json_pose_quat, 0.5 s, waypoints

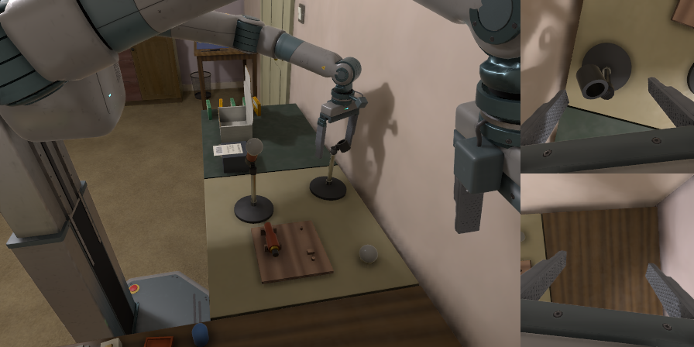R 601 -575 1231, 27 -10 -96, -24 -97 3, 128. L 741 114 957, 0 0 -100, -92 -40 0, 128. Base. Camera 320 -722 1494, 16 80 -58, 98 -20 0
{"right": {"position": [0.601, -0.575, 1.231], "rotation": [0.033, 0.982, -0.118, 0.142], "gripper": 0.128}, "left": {"position": [0.741, 0.114, 0.957], "rotation": [0.002, 0.838, -0.546, -0.001], "gripper": 0.128}, "base": [0.000, 0.000, 0.000]}

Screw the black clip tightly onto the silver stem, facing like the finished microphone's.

{"right": {"rotation": [0.034, 0.982, -0.122, 0.143]}, "left": {"rotation": [0.002, 1.000, 0.005, -0.001]}, "base": [0.000, 0.000, -0.001]}
